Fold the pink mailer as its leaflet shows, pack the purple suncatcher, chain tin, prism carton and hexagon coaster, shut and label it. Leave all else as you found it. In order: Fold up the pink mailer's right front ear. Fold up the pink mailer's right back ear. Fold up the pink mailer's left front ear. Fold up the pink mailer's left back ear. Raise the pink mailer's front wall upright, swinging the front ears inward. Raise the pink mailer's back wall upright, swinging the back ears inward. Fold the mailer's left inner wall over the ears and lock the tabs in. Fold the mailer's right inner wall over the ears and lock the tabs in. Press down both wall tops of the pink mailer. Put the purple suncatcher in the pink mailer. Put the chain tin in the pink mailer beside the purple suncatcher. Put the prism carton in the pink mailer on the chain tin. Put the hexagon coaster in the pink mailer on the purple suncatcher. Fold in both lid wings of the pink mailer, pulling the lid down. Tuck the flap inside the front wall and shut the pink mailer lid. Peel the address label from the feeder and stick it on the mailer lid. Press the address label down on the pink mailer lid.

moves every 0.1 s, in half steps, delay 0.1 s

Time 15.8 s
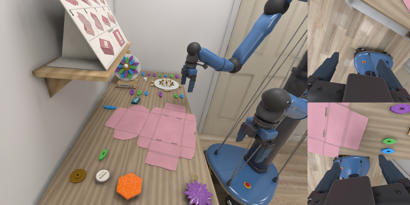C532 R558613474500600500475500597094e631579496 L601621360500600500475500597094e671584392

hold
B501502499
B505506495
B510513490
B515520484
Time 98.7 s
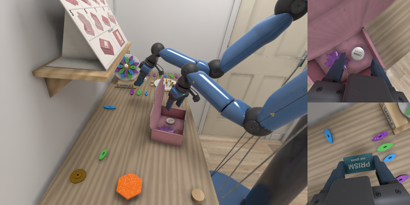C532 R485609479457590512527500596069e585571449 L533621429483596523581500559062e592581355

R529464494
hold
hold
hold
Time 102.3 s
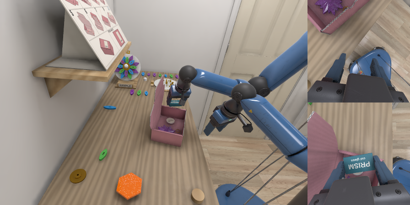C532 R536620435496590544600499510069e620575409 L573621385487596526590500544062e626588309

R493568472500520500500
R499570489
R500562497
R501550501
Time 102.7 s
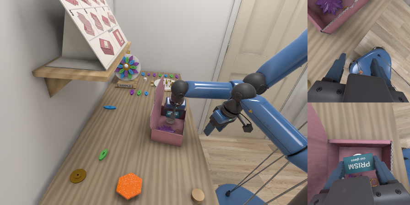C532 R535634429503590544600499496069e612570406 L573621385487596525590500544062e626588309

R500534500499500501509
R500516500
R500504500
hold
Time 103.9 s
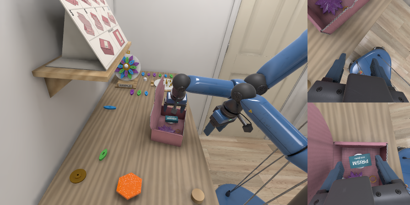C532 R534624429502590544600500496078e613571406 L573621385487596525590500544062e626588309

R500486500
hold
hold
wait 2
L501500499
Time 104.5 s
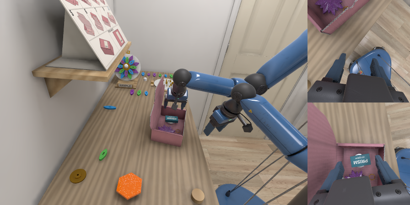C532 R535620429502590544600500496078e613571406 L573621385487596525590500544062e626588309

hold
L501500499
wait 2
L465502476499494499507
L428506454497488497515
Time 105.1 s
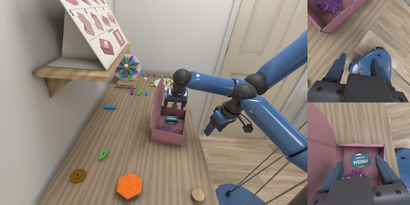C532 R535620429502590544600500496078e613571406 L570621383487596525589500546062e626588309

L414508447496484496500
L414508447494484495521
L414506447496484496500
L415506445494484497515
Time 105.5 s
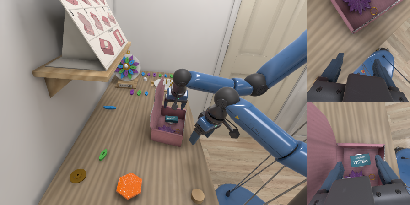C532 R534620429502590544600500496078e613571406 L551623371488597521583498556083e619587313

L416506446494484497500
L416506446494484497504
L415506445494486497500
L414506447494486497500
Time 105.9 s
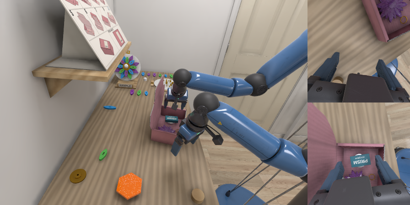C532 R535620429502590544600500496078e613571406 L533624359489598515576498565092e609586316

L415506448496484496500
L416506446496484496500
L416506446494484497500
L416506446494484497500
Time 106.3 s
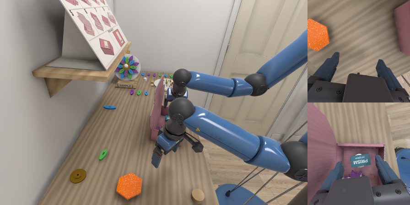C532 R534620429502590544600500496078e613571406 L516626349491599511569498572092e598582317

L416506446496486499500
L416506446496486499500
L416506446494484497500
L421504450496486496500
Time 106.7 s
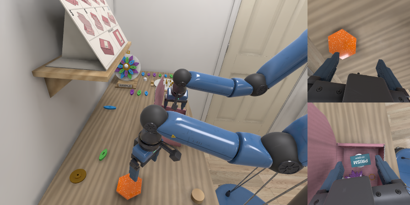C532 R535620429502590544600500496078e613571406 L497627338492599507560499580092e582575317

L452502470499492499500
L487498491499496501500
L503498500
hold
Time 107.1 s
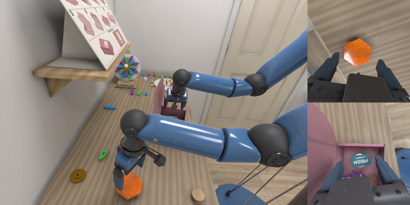C532 R534621429502590544600500496078e613571406 L489628332493600505555500583092e572568316

hold
hold
L499502501
hold
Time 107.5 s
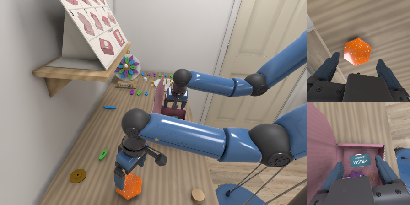C532 R534620429502590544600500496078e613571406 L489628332492600505555500583092e572569316

hold
L501498501
hold
hold
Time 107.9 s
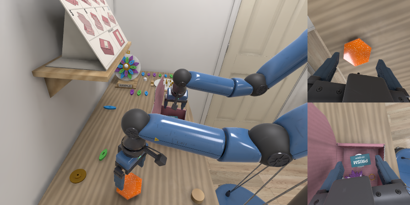C532 R535620429502590544600500496078e613571406 L489628332492600505555500583092e572568316

L497522497500496500500
L497544495500494500500
L498548496500494500500
L500542497
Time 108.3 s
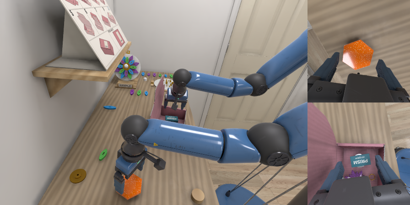C532 R534620429502590544600500496078e613571406 L488634332493600504553500585092e571568316

L499534499500500500500
L500526500
L500514500
hold
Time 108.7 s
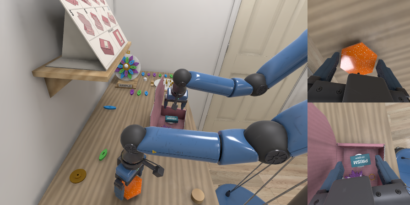C532 R534620429502590544600500496078e613571406 L488641332493600504553500585092e570567316

hold
L503500500500500500496
hold
hold
L500498500
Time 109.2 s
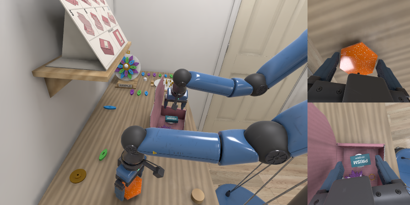C532 R535620429502590544600500496078e613571406 L488642332493600504553500585092e570567316

L500498500500500500496
hold
L500498500500500500496
hold
R503500505 L500496500
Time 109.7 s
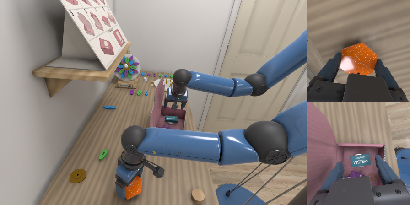C532 R534620429502590544600500496078e613571406 L488642332493600504553500585083e570567316

R515500537 L500476500
R526498569 L500454500500500500496
R533498583 L500434500
R534500587 L501426501
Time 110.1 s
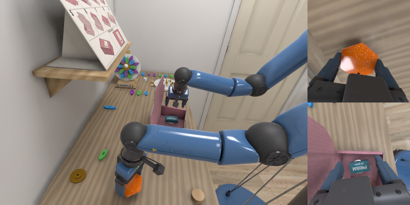C532 R537620437502590544600500496078e616573409 L488637331493600505553500585083e571568316

R533500586 L501450501
R533500583
R533500583
R530498578
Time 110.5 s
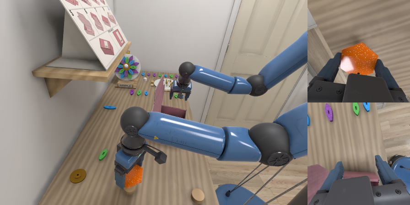C532 R545620456502590543600500496078e622576416 L488626332493600504553500585083e571568316

R518498549
hold
hold
R500500497
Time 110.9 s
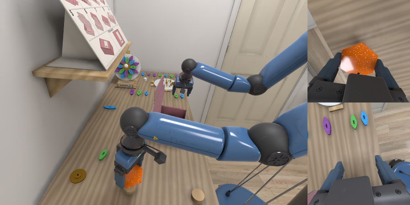C532 R549620467502590543600500496078e624577419 L488627332493600504553500585083e571568316

hold
hold
L535496526500496500500
L572494554500492500500
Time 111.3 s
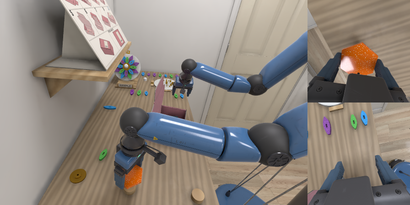C532 R549620467502590544600500496078e624577419 L489626332493600504552500585083e574570317

L587496565500490500500
L586496566500490500500
L582496568500490500500
L579496571501490499500
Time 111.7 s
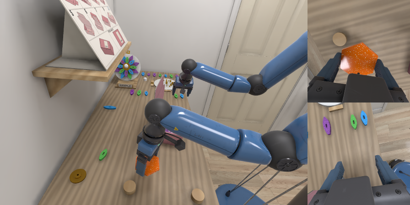C532 R549620467502590544600500496078e624577419 L505626344492600504547500589083e586577319

L569496578501490499500
L560496586501490499500
L549496592501490499500
L538496596500490500500
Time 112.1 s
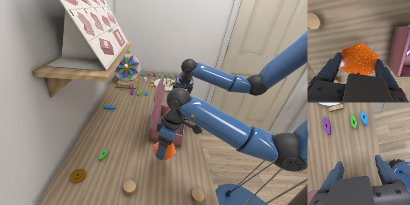C532 R549620467502590544600500496078e624577419 L520625361492600503539500592083e595580323

L525494601500490500500
L515494603501490499500
L508494604501490499500
L504498603500490500500
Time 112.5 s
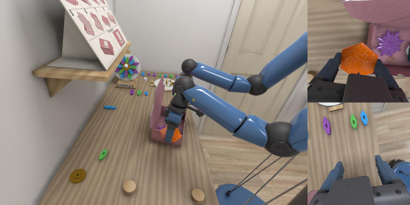C532 R549620467502590544600500496078e624577419 L527624383492600502532500595083e594577333

L504506598500490500500
L505518585501492501500
L503542551
L500562518
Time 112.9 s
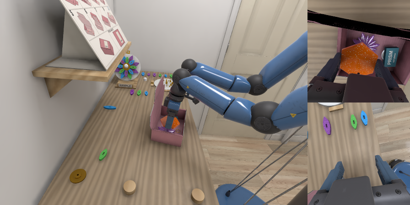C532 R549620467502590544600500496078e624577419 L528626405492600501525501597083e589569346

L500566503
L500560497
L500546497
L499532499500500500510
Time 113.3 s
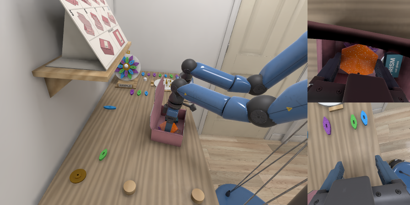C532 R549620467502590544600500496078e624577419 L528639407492600502525500597083e587567349

L500516500500500500509
hold
L501500499
L501496499
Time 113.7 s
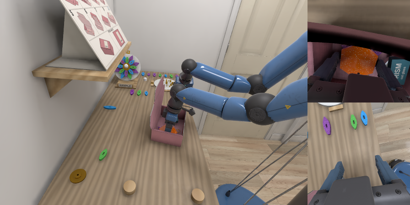C532 R549620467502590544600500496078e624577419 L528644407492600502525500597092e586566350

L500480500
L500462500
L500442500
L501430499
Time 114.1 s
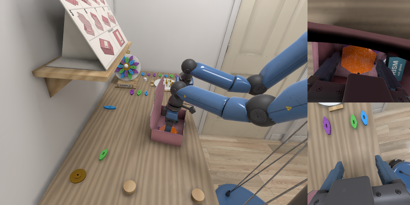C532 R549620467502590544600500496078e624577419 L528640407492600502525500597092e587567349

L500422500
L500428500
L500456500
L500486500
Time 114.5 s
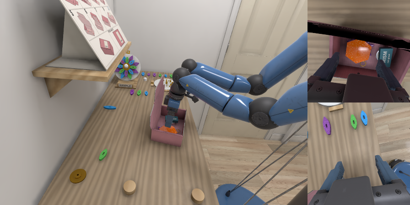C532 R549620467502590544600500496078e624577419 L528624407491600502525500597092e588568348

L500498500
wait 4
L501498499
hold
hold
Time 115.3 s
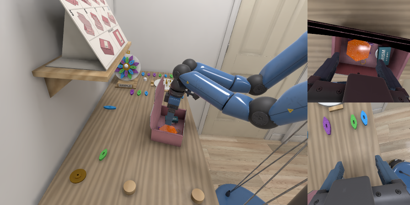C532 R549620467502590544600500496078e624577419 L528622407492600502525500597092e588568348

L500500500
hold
R494494500500486500493 L497480489504512501484
R486486501500464500500 L490446467510534507500
R482480500500448500487 L486422450516548509469
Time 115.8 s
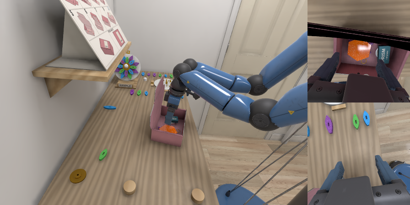C532 R547619467497590543600500508078e626577419 L527617404490599507536497593092e589570344

R480476498500444500500 L486414444518554510500
R479478497500444500491 L484416446518554510460
R477478498500444500500 L482424449516554509500
R479480500501444499494 L478436453516554509480
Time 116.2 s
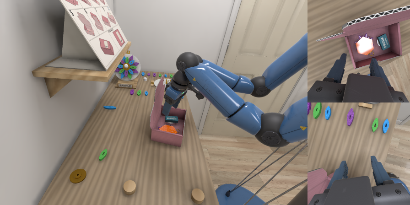C532 R543614466479590538587500549058e629579420 L523598392489596525570490570048e589574335

R480480498501444499500 L474448458516554509500
R481480497499444499494 L468460461515554511495
R480478495499442499500 L464470465516554512500
R480478495500442500496 L460484467518554510500
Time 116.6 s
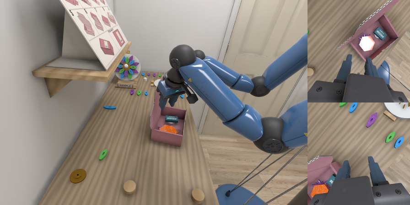C532 R539611466467590528563499578046e630579421 L517590384494592538591490540034e585574330

R480478495500444500500 L457496470516554509500
R481478497501444499496 L453504474516554509500
R483480495501444499500 L452510476518554510500
R484480494499444499500 L461524487515548511500
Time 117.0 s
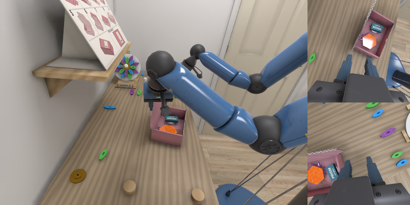C532 R535606465459590512524498597038e628577425 L508589378506586550600494498034e576569325

R484478494499442499500 L475542504510536509500
R486478495500442500496 L488540513506522505500
R487480496500444500500 L496518507503510503500
R487478496500444497500
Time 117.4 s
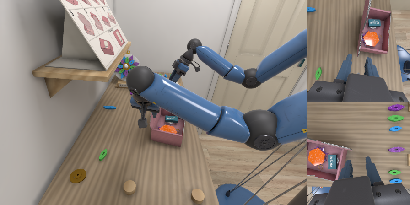C532 R531601464459591491476499597034e621572432 L503597379515583554597500474034e569564324

R487478494500444497500 L500500500
R487478494500444500500
R488478495500444500500
R489478498500444500500
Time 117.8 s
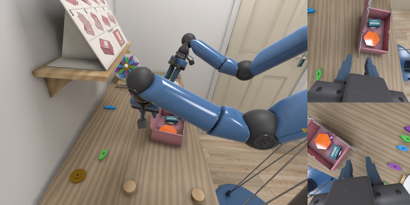C532 R528597463466591477442499581034e616566437 L503597379514583554597500474034e569564324

R489478498500444500500
R490480496499444499500
R490480496500442497500
R490496491501450499500
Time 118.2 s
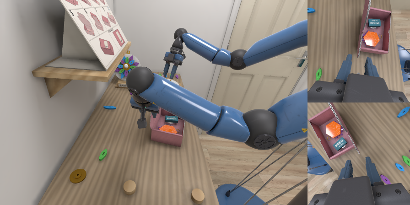C532 R526593462480591464413500549034e607555443 L503597379514583554597500474034e569564324

R489522482501462501500
R493530481500474500500
R497516492
hold
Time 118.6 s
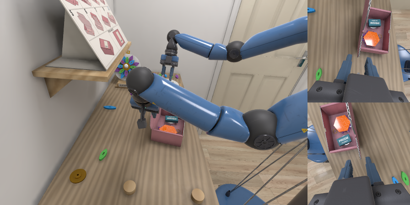C532 R523596459490591460403501525034e599546444 L502597379514583554597500474034e569564324

hold
hold
hold
R497518489500498500500 L503518511
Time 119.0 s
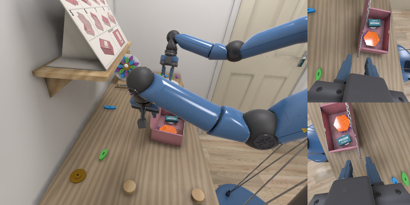C532 R524596459490591460403500526034e599546444 L503597379514583554597500474034e569564324

R492538482 L507536525501498499500
R490546481 L509544529500496497500
R492542482501498499466 L507538528499496499466
R497526489 L505522515
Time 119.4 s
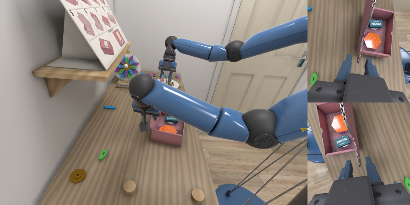C532 R522604456491591460403501524034e599546443 L504604384514583554597499476034e570565326

L503506505
hold
hold
hold
